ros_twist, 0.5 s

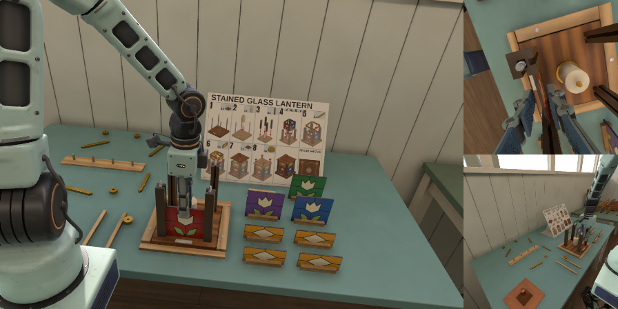R 291 -201 125, 0 -1 -100, 100 0 0, 22. Base. Camera -325 -319 657, 86 2 -51, 7 -99 8

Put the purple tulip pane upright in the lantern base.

twist: {linear: {x: 0.021, y: -0.032, z: 0.148}, angular: {x: 0.00, y: 0.01, z: 0.00}}
gripper: {position: 0.042}
cmd_vel: {linear: {x: 0.000, y: 0.000}, angular: {z: 0.000}}
